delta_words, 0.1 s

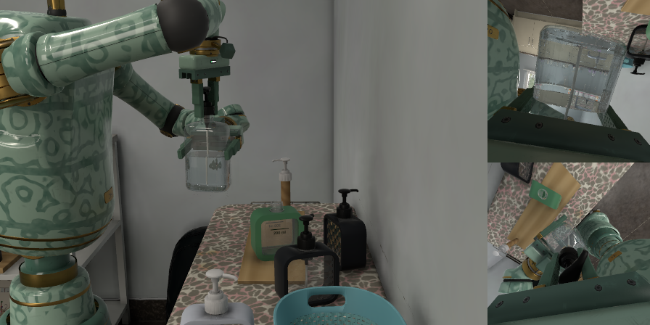R -87 177 1298, -2 100 3, -64 1 -77, 33. L -93 267 1279, -26 17 -95, 96 0 -27, 95. Base. Camera 1260, -1 22 98, 100 3 0

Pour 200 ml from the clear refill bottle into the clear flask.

R right 2 up 2 near 1 ccw 28 tipright 1 close 9 L left 2 down 1 away 1 tipaway 0 close 12 B500500500
